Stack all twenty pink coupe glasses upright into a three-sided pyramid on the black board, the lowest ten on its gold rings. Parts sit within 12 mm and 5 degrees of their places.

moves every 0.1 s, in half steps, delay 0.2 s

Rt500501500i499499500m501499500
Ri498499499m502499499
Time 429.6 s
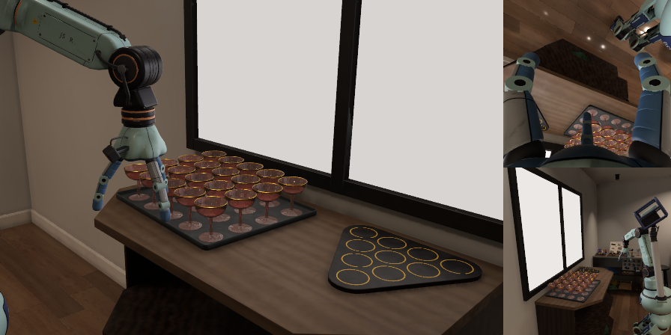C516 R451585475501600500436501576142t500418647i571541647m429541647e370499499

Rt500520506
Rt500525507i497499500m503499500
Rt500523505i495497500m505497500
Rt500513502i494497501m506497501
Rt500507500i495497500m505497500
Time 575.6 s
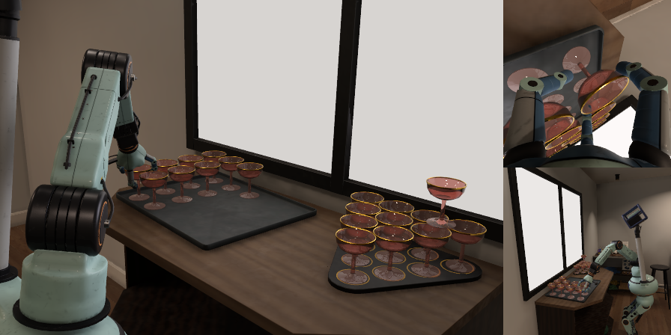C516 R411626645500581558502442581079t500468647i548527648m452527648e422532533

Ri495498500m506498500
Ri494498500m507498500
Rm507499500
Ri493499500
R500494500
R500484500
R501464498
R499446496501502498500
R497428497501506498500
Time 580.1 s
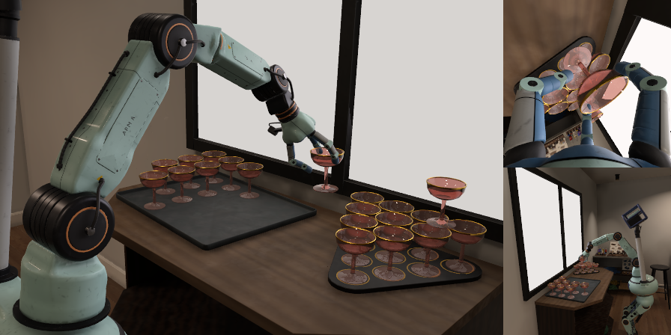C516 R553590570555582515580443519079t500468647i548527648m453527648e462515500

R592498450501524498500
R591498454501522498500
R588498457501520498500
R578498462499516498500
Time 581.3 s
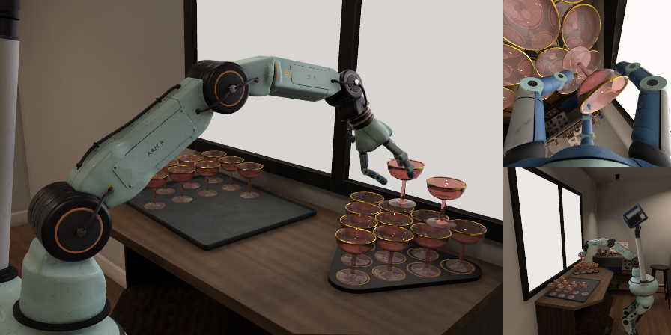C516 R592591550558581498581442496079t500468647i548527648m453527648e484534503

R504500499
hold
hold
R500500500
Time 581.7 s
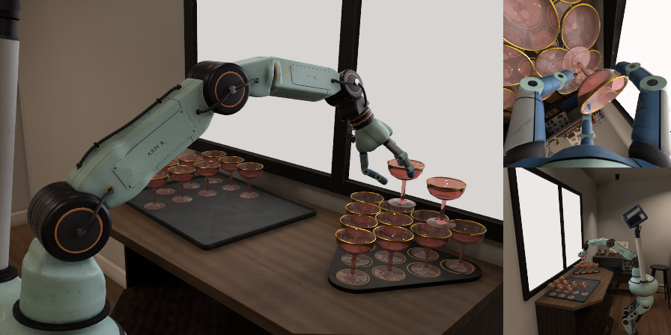C516 R593591550558582498581442495079t500468647i548527648m453527648e484535503

hold
hold
R502504501
R504510499
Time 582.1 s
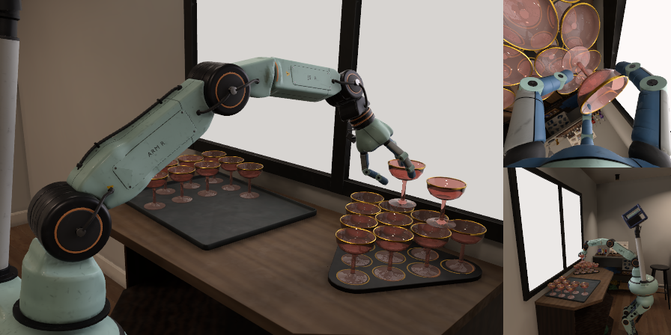C516 R593591550558582498581442495079t500468647i548527648m453527648e484535503

R509516498
R511520499
R511520499
R508518500
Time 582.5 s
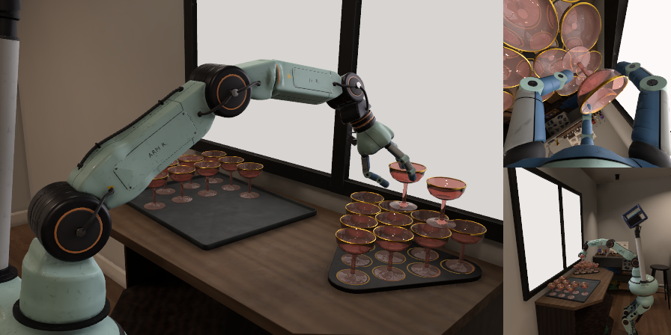C516 R594594550558582498581442495079t500468647i548527648m453527648e486537503

R504512499
R502506499
R500502500
hold
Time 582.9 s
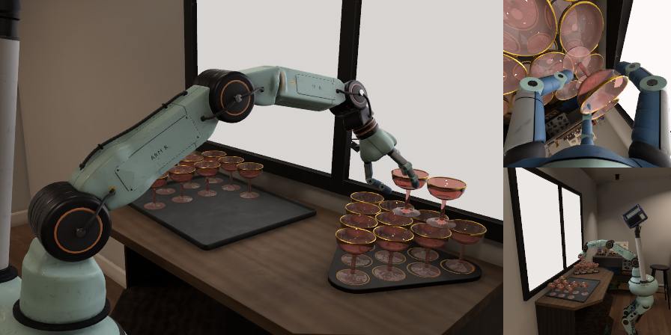C516 R596597550558582498581442495079t500468647i548527648m453527648e487539504

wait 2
Ri506504500m494504500
hold
Ri506504499m494504499
R500502500i506503499m494503499
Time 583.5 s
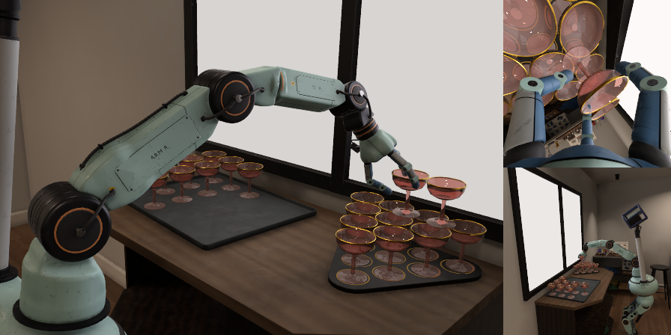C516 R596597550558581498581442495084t500468647i551529648m449529648e487539504

Ri506503499m494503499
hold
Ri502502500
hold
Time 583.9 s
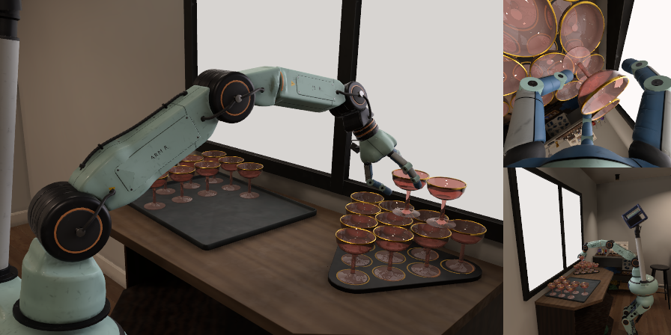C516 R596598550558581498581442495095t500468647i558533647m442533647e487539504

hold
R487494500
R470484502
R455462503
R444446506
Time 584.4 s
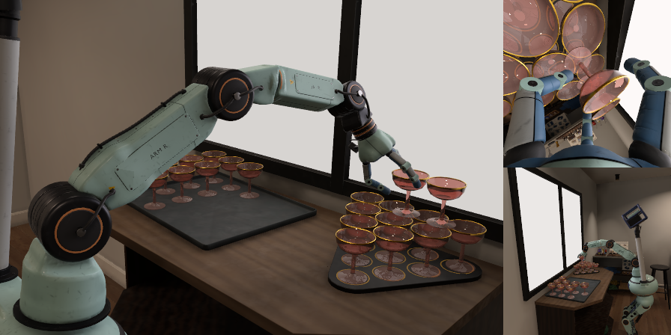C516 R592595550558581498581442495095t500468647i558534647m442533647e484535503

R431450515500498500500
R420466524
R409482534498498499500
R405496539498496499500
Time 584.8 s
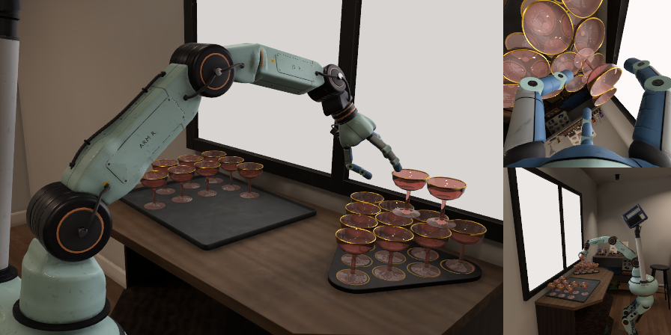C516 R578586553559581499581441496095t500468647i558534647m442533647e473523501

R405506541499496502500
R405510541499496502500
R405510541500496500500
R405510541500496500500
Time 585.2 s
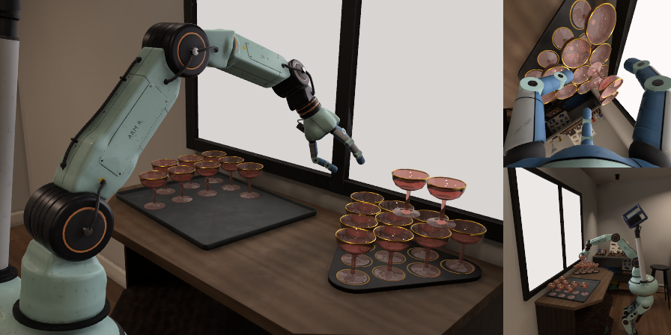C516 R557587562559581500581441499095t500468647i558534647m442533647e462515501

R404512543500494500500
R405514541500494500500
R405516541500496500500
R407514541500496500500
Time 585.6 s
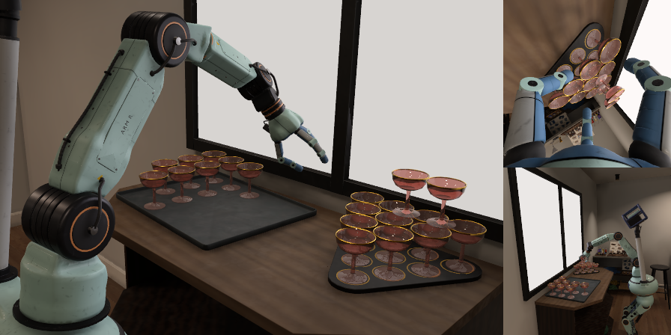C516 R536589571560580502580440502095t500468647i558534647m442533647e453511501

R405512541500494500500
R403512540500494500500
R403512540
R405510539500496500500
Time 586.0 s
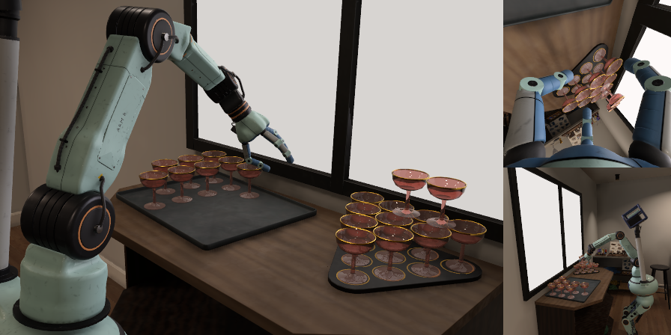C516 R514592580560579505579439505095t500468647i558534647m442533647e446510503

R403508538500494500500
R403506538500494500500
R404504536500496500500
R401502538500496500500
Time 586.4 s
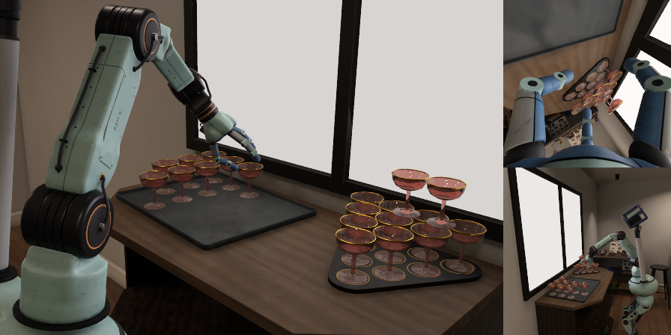C516 R493594589561579507579439508095t500468647i558534647m442533647e439510506

R403502538500496500500
R401502538500496500500
R401500538501494498500
R402500536
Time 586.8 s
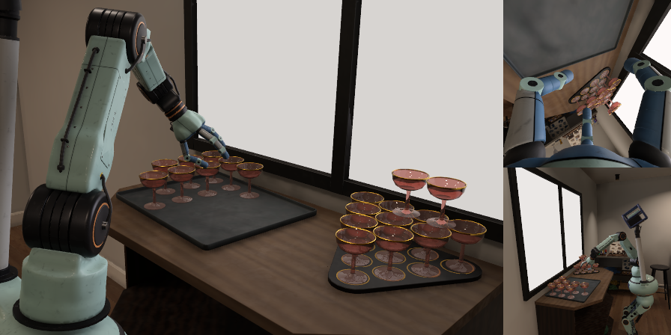C516 R471594597561579509578438510095t500468647i558534647m442533647e432512511

R404500536500496500500
R401502538500496500500
R403506538501496498500
R405508539501494498500
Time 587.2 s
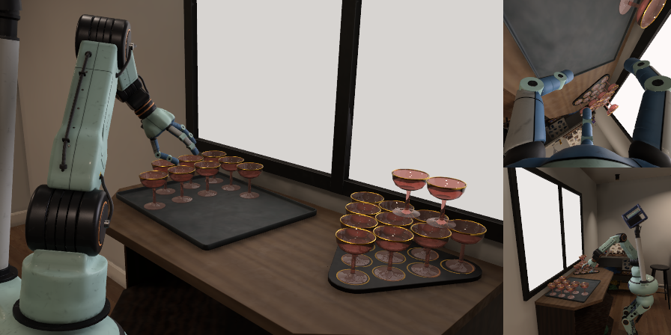C516 R449594605561578511577438512095t500468647i558534647m442533647e423516518

R405512541501494498500
R408518542501494498500
R412530545
R416538546500494500500
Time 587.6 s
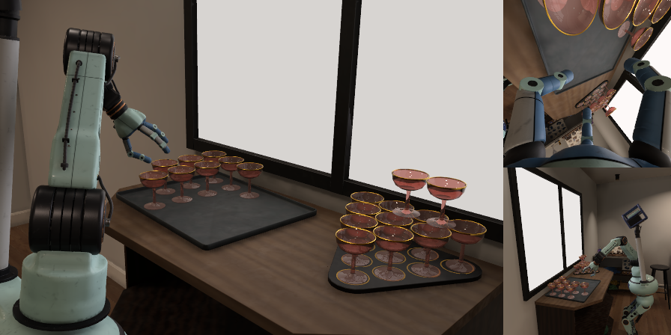C516 R428597614562577513576436515095t500468647i558534647m442533647e413524526

R426546547500494500500
R441550543502494501500
R465546533
R488534519
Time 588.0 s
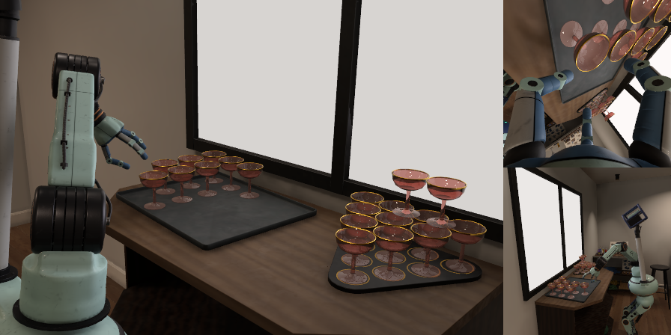C516 R411608625562577516575436518095t500468647i558534647m442533647e402538535

R500520508
R501508502
R502502501
hold
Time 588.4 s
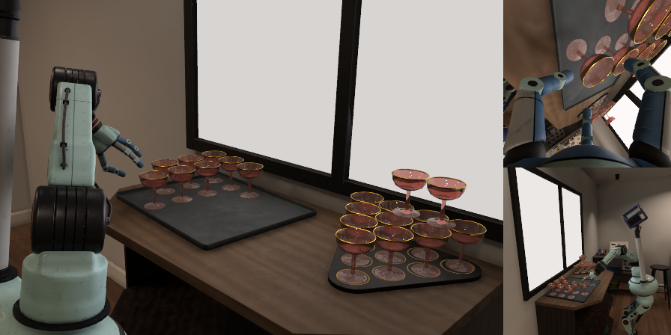C516 R410612627562577516575436518095t500468647i558534647m442533647e401543538

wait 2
R508498502
R515498505
R513500504
hold
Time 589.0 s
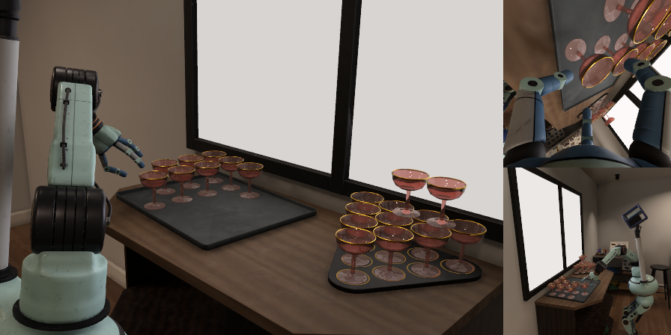C516 R412611627562577516575436518095t500468647i558534647m442533647e402543538

hold
R500500500
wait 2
R502510501
R506522502
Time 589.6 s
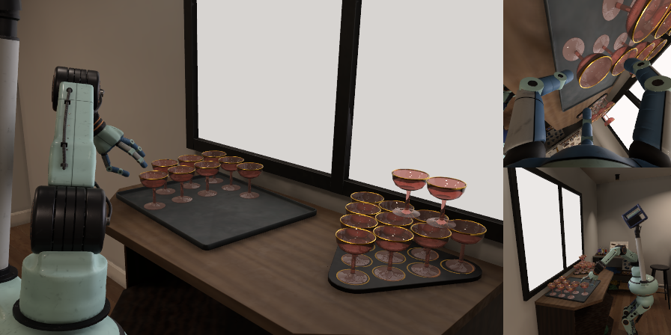C516 R413612628562577516575436518095t500468647i558534647m442533647e402542538

R512538503
R517548505
R524548505
R527540506
